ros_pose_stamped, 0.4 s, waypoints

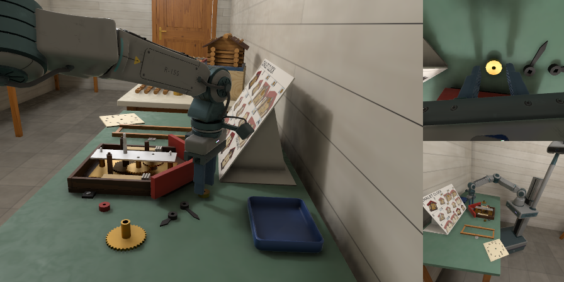R 681 -110 852, 0 1 -100, -77 -64 -1, 39. Base. Camera 414 -680 1186, 41 84 -35, 90 -42 5
pose: {position: {x: 0.6810, y: -0.1103, z: 0.8523}, orientation: {x: -0.905, y: 0.425, z: 0.002, w: 0.005}}
gripper: {position: 0.0391}
base: {forward: 0.0000, left: 0.0000, turn_left: 0.000}

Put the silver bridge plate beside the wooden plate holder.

pose: {position: {x: 0.6387, y: -0.0577, z: 0.9506}, orientation: {x: -0.942, y: 0.336, z: 0.001, w: 0.005}}
gripper: {position: 0.0661}
